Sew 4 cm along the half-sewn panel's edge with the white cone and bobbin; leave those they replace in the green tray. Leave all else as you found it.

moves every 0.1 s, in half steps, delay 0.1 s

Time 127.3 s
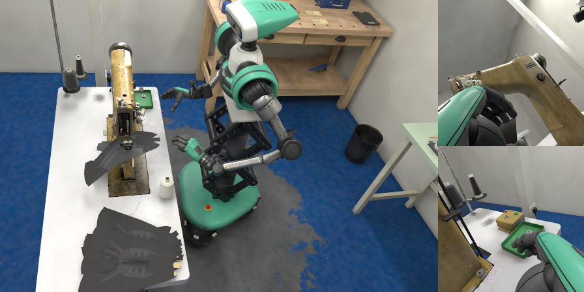C545 R483811628436564458445500584096t515488623i521606624m504606625r487607622l472602603e558792702 L505803547424547545540588476035t515478624i521428625m504428625r488427622l472425609e626775532

B512439508
B511445507
B509453506
B507462505
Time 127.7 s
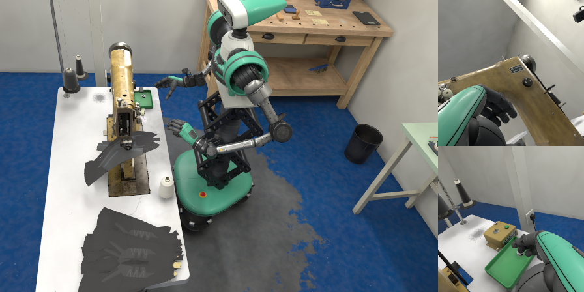C545 R473812649437564457443500582096t515488623i521606624m504606625r487607622l472603603e547792725 L497803569423547543541588477035t515478624i521428625m504428625r488427622l472425609e618775557

B505472503
B503483502
hold
hold
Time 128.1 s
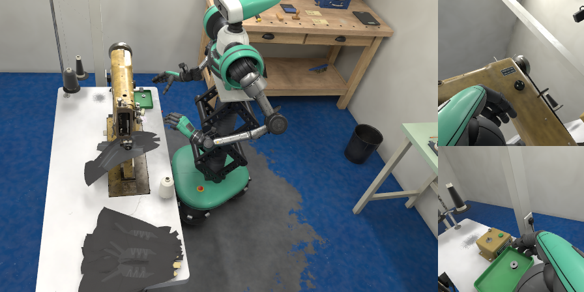C545 R469812658437564456443500582096t515488623i521606624m504606625r487607622l472603603e541792737 L494803578423547542541588477035t515478624i521428625m504428625r488427622l472425609e614775569

hold
hold
hold
hold
